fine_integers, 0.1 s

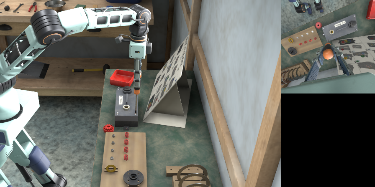R 526 219 242, 0 -1 -100, -13 99 -1, 32. Base. Camera 799 -1054 1051, -16 81 -56, 98 22 3
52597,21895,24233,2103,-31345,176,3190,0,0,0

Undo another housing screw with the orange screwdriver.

52685,21897,23831,2131,-31286,131,0,-12,-20,0
